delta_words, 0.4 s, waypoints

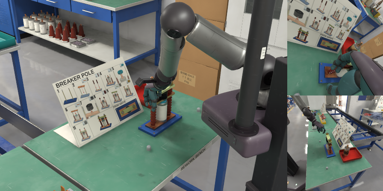R 38 771 1315, 1 100 0, -36 0 93, 35, tips 15 22 124, 24 72 125, 6 72 125, -10 40 66, -21 39 59. Camera 1756, 0 48 88, 100 -1 0

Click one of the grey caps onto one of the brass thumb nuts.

R left 9 down 141 near 62 ccw 28 close 1t500500500i500501499m500500500r500500500l500500500
